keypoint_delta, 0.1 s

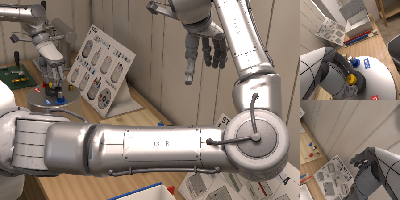R 130 441 969, 0 100 0, 58 0 82, 104, tips 9 -10 133, 25 112 135, 7 113 135, -11 113 131. L -334 733 1460, -2 100 0, -78 -2 63, 27, tips 15 -27 134, 26 -71 135, 7 -72 135, -11 -46 61. Base. Camera 980, 1 48 88, 100 -3 0

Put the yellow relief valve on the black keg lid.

R500500500 L498499499489500481517499519t500501500i500496500m500496500r500503507
